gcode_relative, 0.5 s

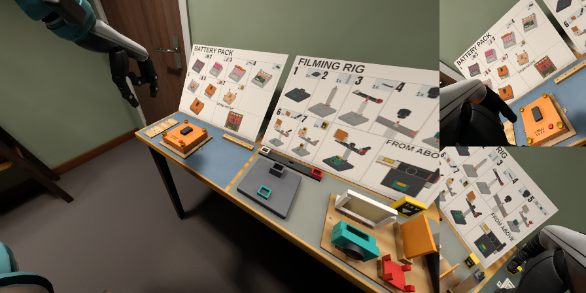R 478 -332 217, 0 0 -100, 100 0 0, 16, tips 15 25 125, 15 69 126, 6 43 74. L 477 328 218, 0 0 -100, -100 0 0, 24, tips 15 -19 124, 15 -74 125, 7 -43 74. Base. Head 24 41. Camera 249 34 353, 69 31 -66, 41 -91 0

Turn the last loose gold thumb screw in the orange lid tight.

M2
